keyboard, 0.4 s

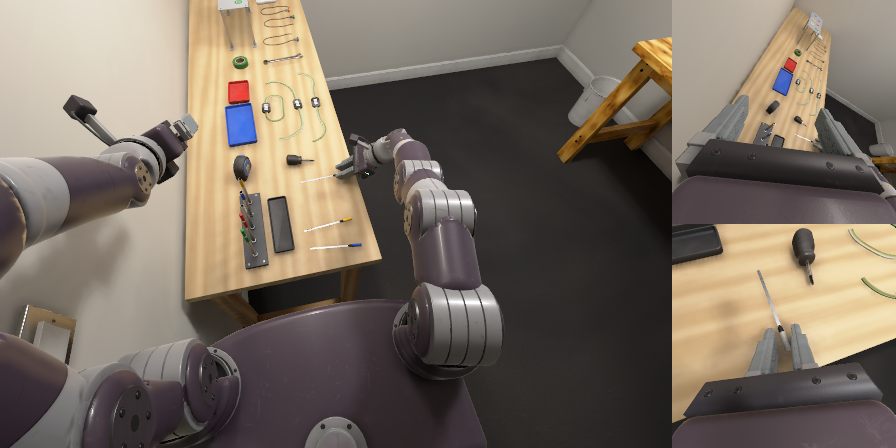R 16 806 649, -71 69 11, -1 -16 99, 23. L -305 411 409, -19 51 84, 88 -29 38, 94. Camera 827, 0 87 49, 100 0 0

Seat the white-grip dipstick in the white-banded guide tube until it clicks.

R> x13
